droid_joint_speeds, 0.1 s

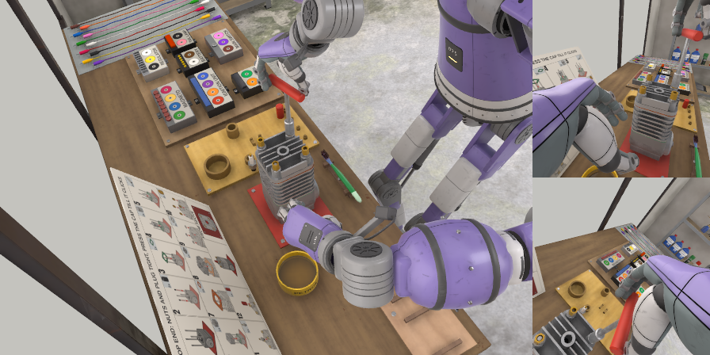R joints 147 6 -113 98 106 -103 152, 441 -27 336, 1 -1 -100, 32 -95 2, 56, tips -10 10 120, 24 80 125, 12 84 126, -10 40 64. L joints 77 54 -54 81 123 -71 -27, 488 179 214, -40 -48 -78, -64 76 -13, 49, tips 15 -15 124, 24 -78 126, 6 -79 125, -10 -41 66. Torso joints 467. Base. Camera 678 537 891, -18 -57 -80, -89 43 -11

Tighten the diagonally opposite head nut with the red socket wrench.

[0.06, 0.29, 0.12, 0.58, -0.52, 0.30, -0.62, 0.54, 0.000, 0.000, 0.000, 0.000, 0.000, 0.000, 0.000, 0.000, 0.000, 0.000, 0.000, 0.013, 0.01, -0.01, 0.00, -0.02, 0.00, 0.00, 0.00, 0.49, 0.000, 0.000, 0.000, 0.000, 0.000, 0.000, 0.000, 0.000, 0.000, 0.000, 0.000, 0.000, 0.000, 0.000, 0.000, 0.00]
